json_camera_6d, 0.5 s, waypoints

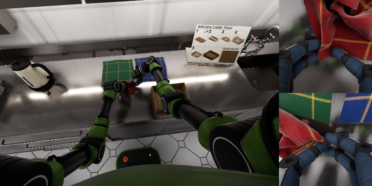R -34 -73 988, -24 50 83, 93 -12 35, 0, tips 0 -3 144, 12 7 145, -12 4 147. L -116 27 962, -1 48 88, 70 -63 35, 18, tips 0 19 145, 12 -16 146, -12 -16 146. Base. Camera 873, 0 -48 -88
{"right": {"position": [-0.034, -0.073, 0.988], "rotation": [-0.277, -0.855, 0.439, 0.930, -0.124, 0.345], "gripper": 0.000, "thumb": [0.000, -0.003, 0.144], "index": [0.012, 0.007, 0.145], "middle": [-0.012, 0.004, 0.147]}, "left": {"position": [-0.116, 0.027, 0.962], "rotation": [-0.719, -0.612, 0.330, 0.695, -0.629, 0.349], "gripper": 0.018, "thumb": [0.000, 0.019, 0.145], "index": [0.012, -0.016, 0.146], "middle": [-0.012, -0.016, 0.146]}, "base": [0.000, 0.000, 0.000]}

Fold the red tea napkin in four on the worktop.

{"right": {"position": [-0.034, -0.073, 0.989], "rotation": [-0.277, -0.855, 0.439, 0.930, -0.125, 0.345], "gripper": 0.000, "thumb": [0.000, 0.024, 0.127], "index": [0.012, -0.013, 0.135], "middle": [-0.012, -0.020, 0.133]}, "left": {"position": [-0.116, 0.030, 0.964], "rotation": [-0.718, -0.611, 0.332, 0.696, -0.624, 0.355], "gripper": 0.005, "thumb": [0.000, 0.015, 0.145], "index": [0.012, -0.007, 0.147], "middle": [-0.012, -0.009, 0.146]}, "base": [0.000, 0.000, 0.000]}
